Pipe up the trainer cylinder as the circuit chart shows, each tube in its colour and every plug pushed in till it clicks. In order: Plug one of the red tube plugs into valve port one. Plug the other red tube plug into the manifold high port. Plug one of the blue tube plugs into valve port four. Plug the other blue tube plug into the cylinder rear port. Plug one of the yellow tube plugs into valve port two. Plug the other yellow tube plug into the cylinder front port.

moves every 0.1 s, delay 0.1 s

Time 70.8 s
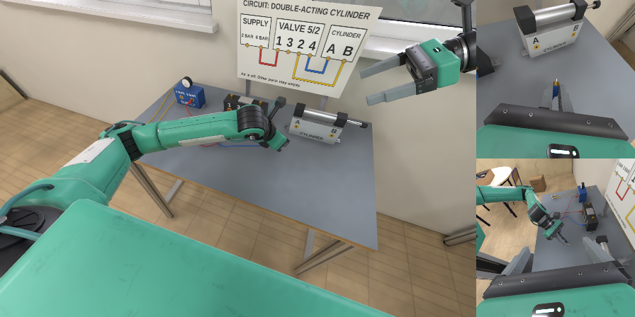C552 R570556346420556522529504595110e637585267 L543620367557571542560499420012e421599342

L522511530500470501500
L519512529500472501500e551508500
L517512527501475501500e546504500
L512511523501480500500e536497502
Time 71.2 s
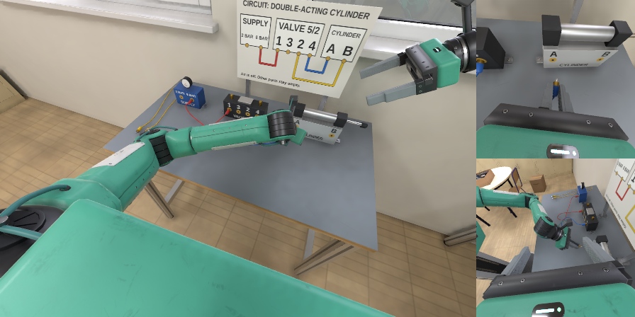C552 R570556346420556522529504595110e637585267 L552625379536571560586500449012e441603342

L508511519500485500500e526490504
L505507514500492500500e515488505
L503505509e508490505
L500502505
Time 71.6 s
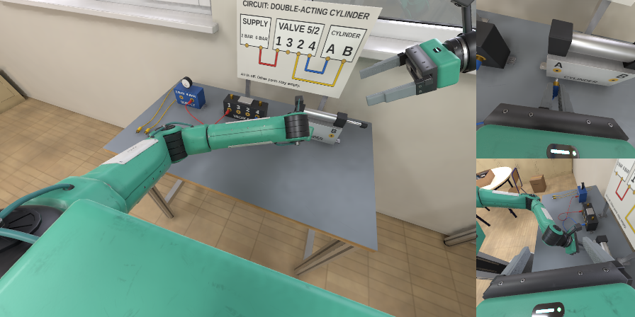C552 R570556346420556522529504595110e637585267 L555628386527571565592500462012e448599344

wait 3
R499499499
hold
hold
L501500501500499500500e505495502
